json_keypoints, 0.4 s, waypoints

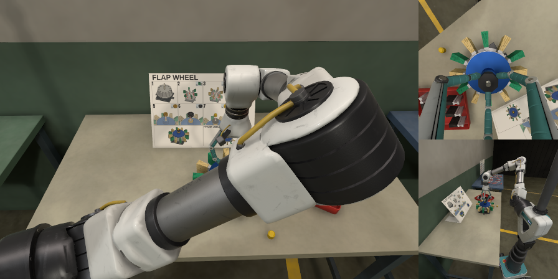R 272 -553 158, 1 -1 -100, 99 15 1, 41, tips 0 -27 198, 23 14 199, -24 14 199. Base. Camera -178 -308 752, 67 -26 -69, -35 -94 1
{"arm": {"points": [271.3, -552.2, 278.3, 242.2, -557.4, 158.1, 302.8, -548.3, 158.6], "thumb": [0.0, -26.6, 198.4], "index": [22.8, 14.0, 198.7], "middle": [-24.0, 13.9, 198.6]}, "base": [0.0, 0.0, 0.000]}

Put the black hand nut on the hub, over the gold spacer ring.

{"arm": {"points": [274.3, -554.2, 279.1, 244.6, -562.8, 159.1, 303.6, -544.5, 159.1], "thumb": [0.0, -27.9, 198.4], "index": [24.0, 14.2, 198.8], "middle": [-25.4, 14.5, 198.7]}, "base": [-0.1, 0.1, 0.000]}
